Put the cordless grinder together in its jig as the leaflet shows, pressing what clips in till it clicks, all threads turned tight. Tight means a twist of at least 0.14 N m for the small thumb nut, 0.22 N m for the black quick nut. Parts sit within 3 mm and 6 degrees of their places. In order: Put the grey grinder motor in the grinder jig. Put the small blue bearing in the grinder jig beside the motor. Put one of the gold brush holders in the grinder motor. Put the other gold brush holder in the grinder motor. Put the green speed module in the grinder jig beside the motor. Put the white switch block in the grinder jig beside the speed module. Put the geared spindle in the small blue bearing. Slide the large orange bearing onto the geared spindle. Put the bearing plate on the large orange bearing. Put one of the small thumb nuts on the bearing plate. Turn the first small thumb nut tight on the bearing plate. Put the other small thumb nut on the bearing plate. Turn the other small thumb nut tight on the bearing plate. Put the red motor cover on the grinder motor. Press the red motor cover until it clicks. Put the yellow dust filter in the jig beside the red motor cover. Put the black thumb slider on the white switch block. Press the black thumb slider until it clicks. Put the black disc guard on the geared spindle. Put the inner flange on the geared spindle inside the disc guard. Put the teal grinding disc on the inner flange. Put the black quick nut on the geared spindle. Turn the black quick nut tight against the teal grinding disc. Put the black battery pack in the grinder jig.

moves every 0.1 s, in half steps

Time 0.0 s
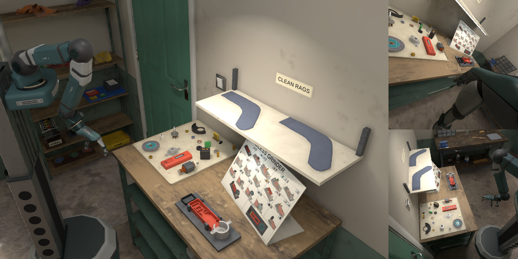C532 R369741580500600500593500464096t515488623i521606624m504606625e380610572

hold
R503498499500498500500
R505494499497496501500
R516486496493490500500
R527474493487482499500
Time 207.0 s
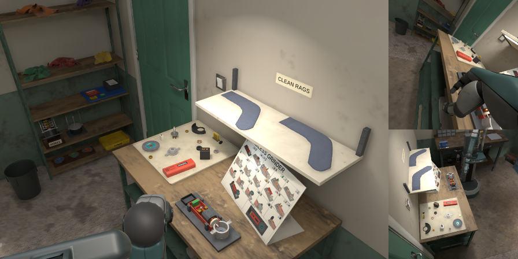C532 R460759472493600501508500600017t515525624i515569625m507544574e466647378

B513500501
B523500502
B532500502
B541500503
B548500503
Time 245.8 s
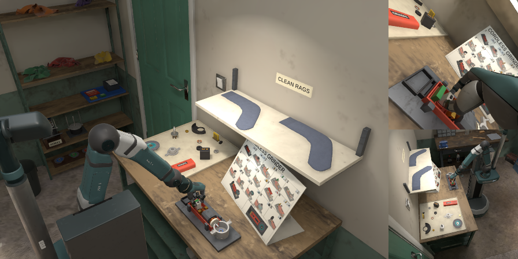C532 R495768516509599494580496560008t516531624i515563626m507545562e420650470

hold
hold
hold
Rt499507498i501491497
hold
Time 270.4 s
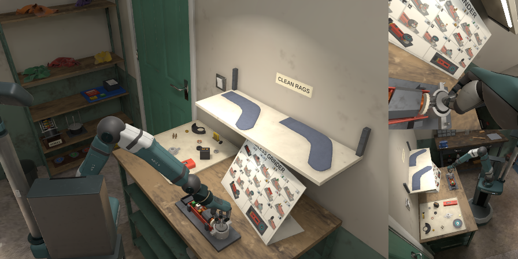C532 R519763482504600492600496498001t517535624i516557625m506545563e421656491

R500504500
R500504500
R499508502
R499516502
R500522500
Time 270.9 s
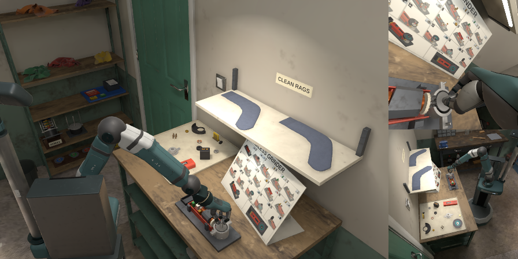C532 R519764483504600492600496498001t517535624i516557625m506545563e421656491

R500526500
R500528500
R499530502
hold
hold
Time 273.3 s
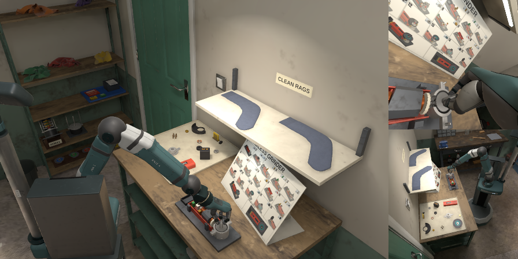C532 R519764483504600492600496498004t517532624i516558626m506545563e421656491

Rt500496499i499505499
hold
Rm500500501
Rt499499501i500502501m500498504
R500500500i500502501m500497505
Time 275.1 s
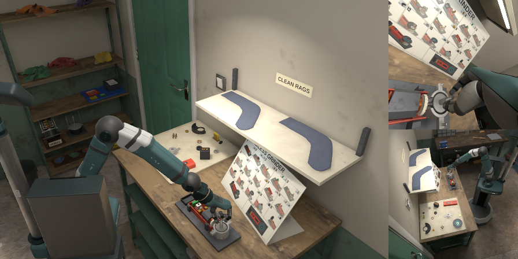C532 R519760483504600492600496498010t515529625i515564626m507543574e419655491

R500466500
R500454500
R500458500
R500472500
R500488500
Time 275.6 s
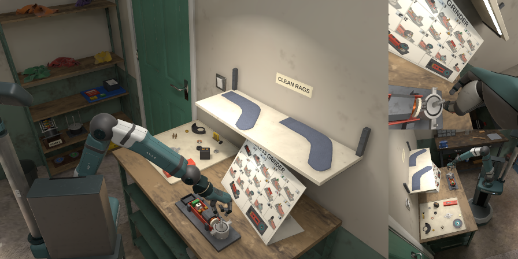C532 R519752483504600492600496498010t515529625i515564626m507543574e414653492

hold
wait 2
Rt500499500i500502500
Rt500491502i499512502
Rt499476502i499527502
Rt500466500i500535499
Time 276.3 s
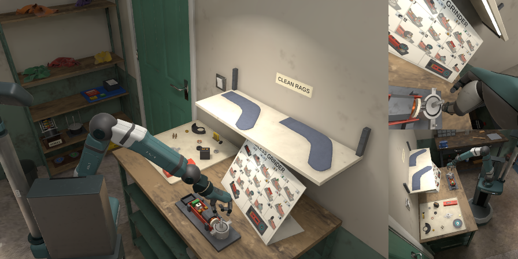C532 R519751483504600492600496498025t515520626i515577628m507543574e414653492

Rt500468497i501529496
hold
hold
hold
hold
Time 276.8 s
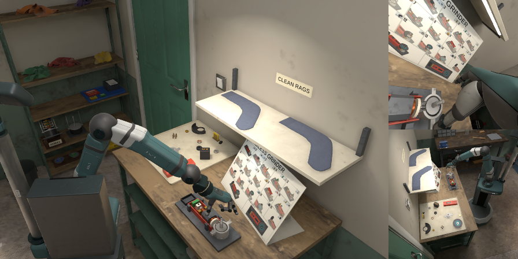C532 R519751483504600492600496498071t515488623i516606624m507543574e414653492

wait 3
Rt500510502i499495502
R499506502t500516501i499489502
R495514509503502499500t500515499i500489501
R486524531504502500500t500511495i500490500
R475528557507498500500t500510488
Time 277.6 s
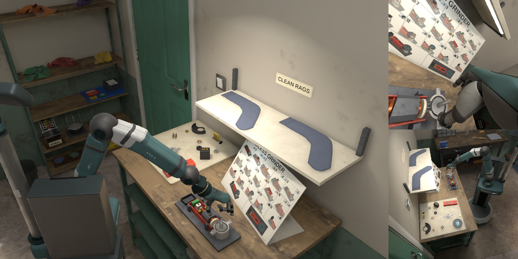C532 R518754485504600494600496497047t515505623i515592626m507543574e414653492

R462524582506492501500t501510484i500492490
R455518597504486500500t501510487i500490484
R453516605504482500500t500505492i501490483
R452516606504480500500t500503497i501493490
R452516606503480502500i501497496
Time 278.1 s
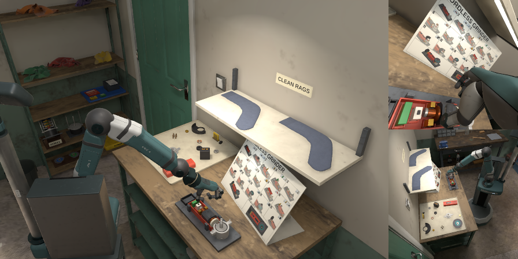C532 R506759511504600499599496511027t516518606i516577608m507543574e410651497

R452514609503480502500t500503500i500500501
R452514609505480503500t500507499i500496499m500501498
R452514609505480503500t500502500i500497499m499501500
R451516611503478502500t500498500i500499499
R451516611504476500500
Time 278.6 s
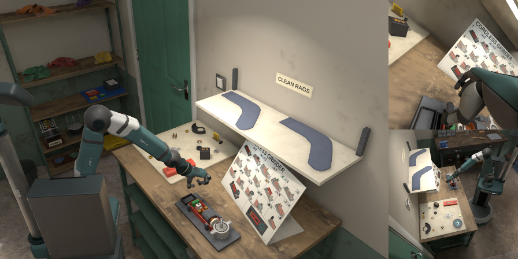C532 R495763537502600502596497529024t516520606i516574607m506544574e407650503

R450516610503478502500m500500501
R450516610505478503500
R451514611505478503500
R451514611503478502500
R451514611503478502500
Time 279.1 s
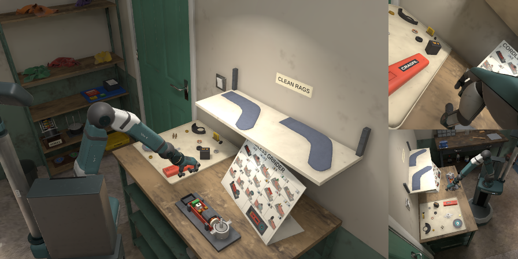C532 R484766561500600505589498546026t516519606i516575607m506544574e407652510

R450516610503478502500
R450516610505480503500
R450516610504480505500
R451514611502480504500
R455514613503482502500
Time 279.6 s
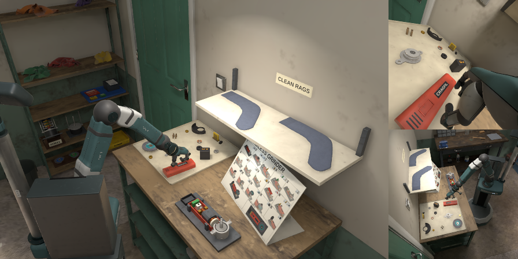C532 R472771590496600507578499562026t516519606i516575607m506544574e410655522

R466514613503484502500
R482514615503486502500
R501514618502490504500
R518512614502494504500
R537510609
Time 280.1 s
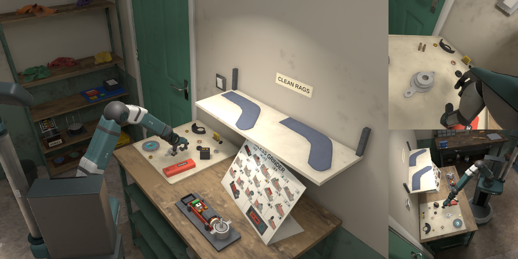C532 R471774619492599508572500569026t516519606i516575607m506544574e414664537

R553508602503500502500
R561508600
R565508598
R568508595503502499500
R568508593504504500500
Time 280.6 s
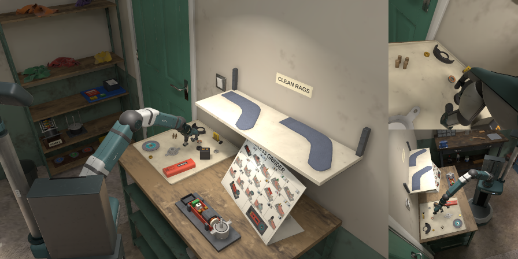C532 R487776643491599509573500569026t516519606i516575607m506544574e424683551

R565508586
R558506575502502501500
R542504551
R525502529
hold
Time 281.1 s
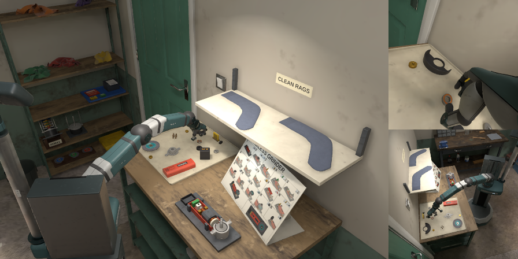C532 R497777657490599510573501568026t516519606i516575607m506544574e431707561

R505500503
hold
hold
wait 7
R500504500
R500510500
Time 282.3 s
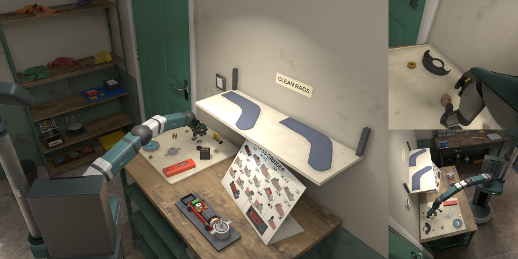C532 R497777658491599510573500568026t516519606i516575607m506544574e431708561

R502522501
R502530501502502501500
R502534501
R502532501
R500522500
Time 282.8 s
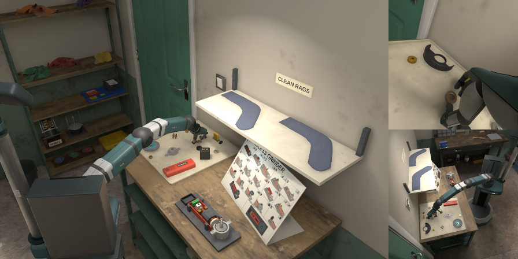C532 R498784658490599511574500567026t516519606i516575607m506544574e432712562

R500512500
hold
hold
Rt501504500i501495500
hold
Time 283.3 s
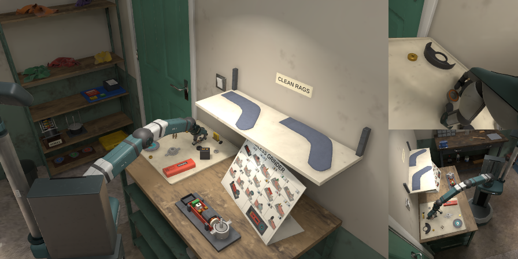C532 R498786658490599511574500567023t517520606i517573607m506544574e432713562

hold
Rt500502500i500495500
hold
Rt500501500i500496500
Rt500503500i500495500
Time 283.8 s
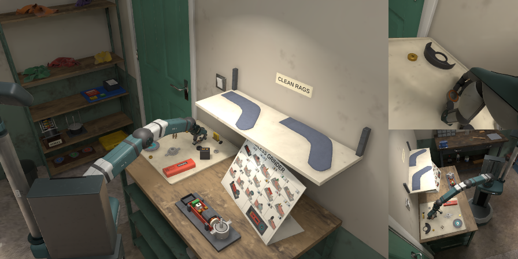C532 R498786658490599511574500567017t517523606i517567607m506544574e432712562

Rt500504500
Rt501504500i501495500
Rt500501499i500499499
Rt500502499i500497498m500500497
hold
Rt500504499i501496499m500500497
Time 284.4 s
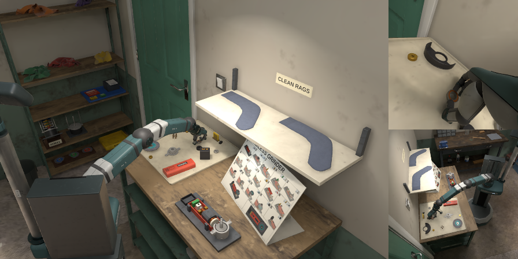C532 R498786658490599511574500567014t517526606i518565607m506544572e432712562

Rt500503499m500500497
Rm500500497
R500494500m500500497
R499484497
R495466490m500500497
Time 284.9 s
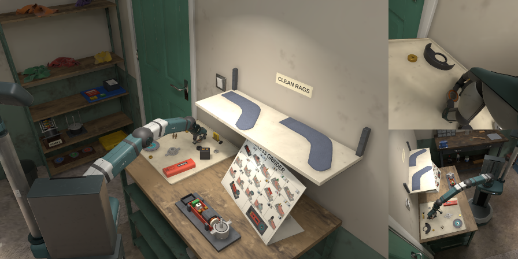C532 R497785658490599511574500567013t517527607i518565608m506544568e432711562

R486450477
R467454454
R451470430m500501498
R440484414
R437490408
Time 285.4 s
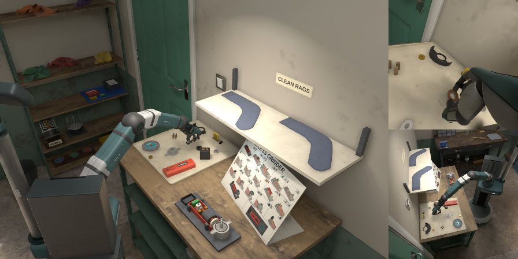C532 R487776643491599511574499567013t517527607i518565608m506545564e426687553

R435494407
R435494407
R438494406499502502500
R444492403
R455492400497504501500
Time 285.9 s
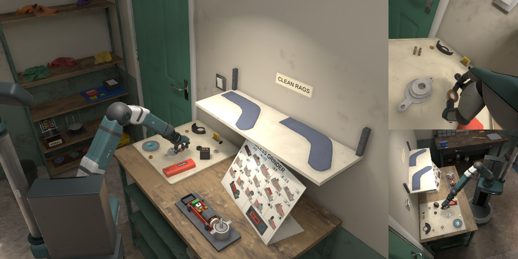C532 R471774619492599512575499566013t517527607i518565608m506545564e416667539

R469490397497508501500
R488490392499512502500
R506488389499516502500
R524488391497518501500
R537488394497520501500
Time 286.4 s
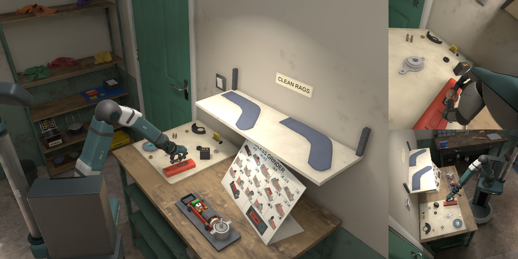C532 R471771591493599512583499556013t517527607i518565608m506545564e410656524

R546488394499524502500
R550486395499526502500
R550486395499526502500
R550486395497524501500
R551486393498526499500
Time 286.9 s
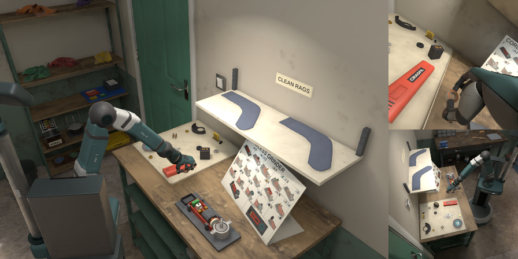C532 R481768566495599514593500537013t517527607i518565608m506545564e408652513

R553486394498526499500
R552486391498528499500
R552486391497528501500
R552486391499528502500
R552486391498528499500
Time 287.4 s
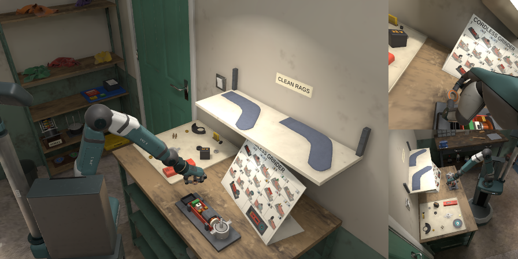C532 R493764540498599515599500514013t517527607i518565608m506545564e407651505

R550486390498526499500
R550486390498526499500
R550486390500526500500
R550488390500526500500
R550486390499526502500
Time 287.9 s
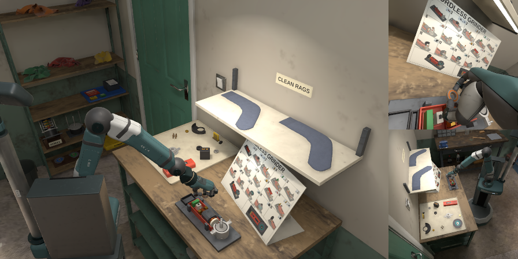C532 R504761514501599515600500491013t517527607i518565608m506545564e409651499

R549486389497524501500
R549486389498524499500
R549486389498522499500
R545484399500520500500
R541484410500518500500
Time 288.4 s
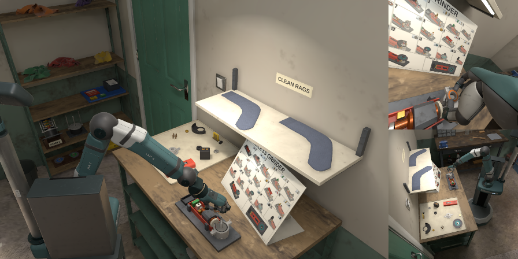C532 R515758491503599514596501474013t517527607i518565608m506545564e414653493

R526496438500512500500
R514508466498506499500
R504516486
R501514494
R499510497
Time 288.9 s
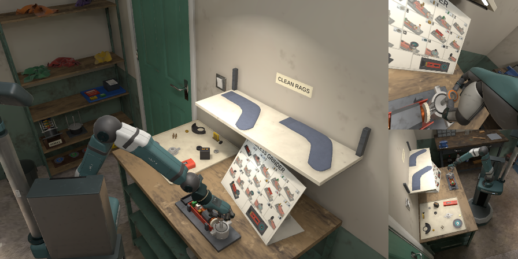C532 R518759482504599513595500468013t517527607i518565608m506545564e418654490

hold
hold
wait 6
R501504498
R503508499502502501500
R504516500502504504500
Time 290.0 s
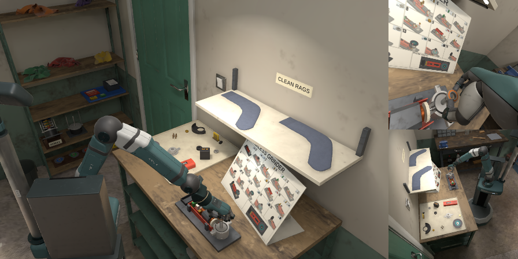C532 R518760482504599513595500468013t517527607i518565608m506545564e419655490

R503520502502504504500
R502520501
R500514500502502501500
hold
hold
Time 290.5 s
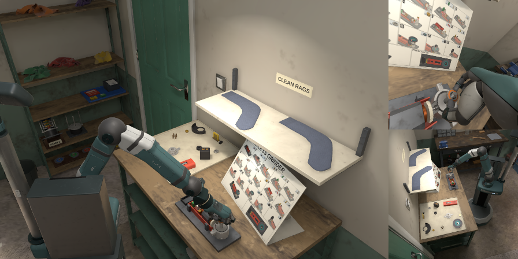C532 R519764482502599515594503466013t517527607i518565608m506545564e422656490

hold
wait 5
R500504500
R500506500498498499500
R500508500
R499508502t500501499i500496498
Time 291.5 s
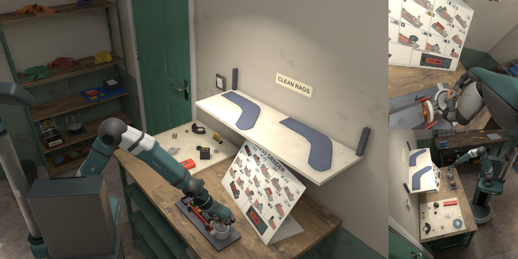C532 R519765482503599515594502467013t517527607i518565608m506545564e422656490

Ri500499500
Rt500499500i500501500
Rt500496500i500503500
Rt500494502i500505500
Rt499494500i499507499m500499504
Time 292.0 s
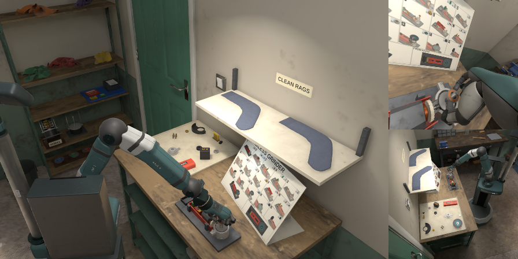C532 R519766482503599515594502467020t517522608i517570608m506545564e422657490

Rt499497499i499505499m500499507
Rt499500499i499502500m500499507
Rm500500506
R500498500t500501500i500499500
R500494500
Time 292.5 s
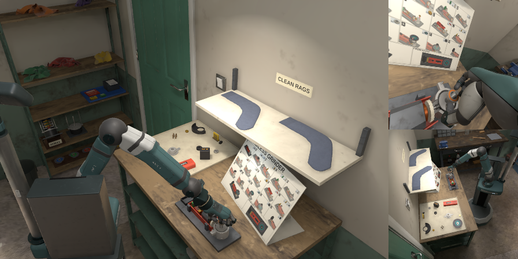C532 R519766482503599515594502467022t516521607i517573608m506544573e422657490

R500488500m500500501
R500482500
R500484500
R500490500
R500496500
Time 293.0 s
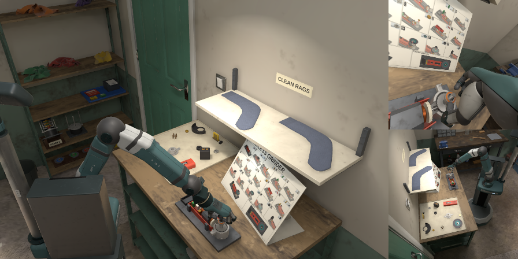C532 R519763482503599515594502467022t516522606i517572608m506544574e421656490

hold
hold
hold
Rt501510500i501490500
Rt501506498i501494498m500500499
Rt501503500i501497500m500500501
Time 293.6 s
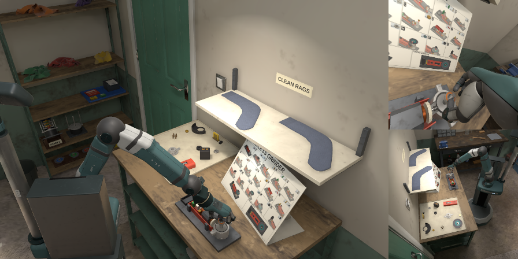C532 R519762482503599515594502467012t517528606i518566607m506544574e420656490

Rt501500500i500496500m500500501
Rt500500501m500500501
Rt500502500
Rt500504500i500498500
Rt500506498i501494498m500500499
